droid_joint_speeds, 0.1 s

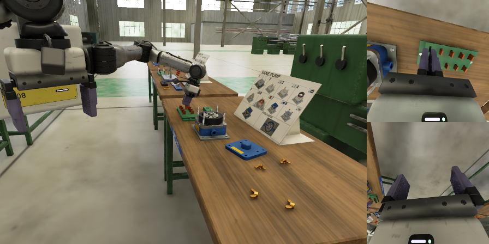R joints 105 26 -88 94 -76 98 -110, 519 -77 1131, 0 0 -100, 0 -100 0, 94. L joints 86 126 -102 103 100 -91 -147, 86 656 919, -17 -29 -94, -85 53 0, 4. Torso joints 305. Camera 911 -175 1256, -66 66 -36, 70 72 2

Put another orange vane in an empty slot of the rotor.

[0.02, -0.01, 0.01, -0.01, 0.02, 0.02, 0.00, 0.00, -0.12, -0.33, 0.60, 0.14, 0.31, -0.29, 0.88, 1.00, -0.013]
